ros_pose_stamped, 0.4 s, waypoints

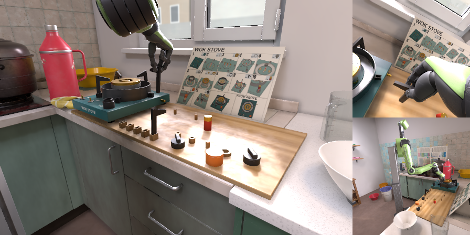R 473 -324 999, 4 15 -99, 64 -77 -9, 3, tips 15 37 124, 24 55 126, 7 56 125, -10 42 56. Base. Camera -310 -363 1097, 94 -3 -35, -4 -100 -2
pose: {position: {x: 0.4734, y: -0.3241, z: 0.9994}, orientation: {x: -0.938, y: -0.337, z: -0.046, w: 0.063}}
gripper: {position: 0.0034}
thumb: {thumb_x: 0.0148, thumb_y: 0.0370, thumb_z: 0.1241}
index: {index_x: 0.0238, index_y: 0.0550, index_z: 0.1256}
middle: {middle_x: 0.0066, middle_y: 0.0558, middle_z: 0.1251}
ring: {ring_x: -0.0103, ring_y: 0.0423, ring_z: 0.0558}
base: {forward: 0.0000, left: 0.0000, turn_left: 0.000}

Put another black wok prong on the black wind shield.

pose: {position: {x: 0.5515, y: -0.2926, z: 0.9881}, orientation: {x: -0.880, y: -0.470, z: -0.052, w: 0.034}}
gripper: {position: 0.0000}
thumb: {thumb_x: 0.0166, thumb_y: 0.0497, thumb_z: 0.1198}
index: {index_x: 0.0219, index_y: 0.0481, index_z: 0.1224}
middle: {middle_x: 0.0057, middle_y: 0.0506, middle_z: 0.1229}
ring: {ring_x: -0.0103, ring_y: 0.0419, ring_z: 0.0565}
base: {forward: 0.0000, left: 0.0000, turn_left: -0.001}
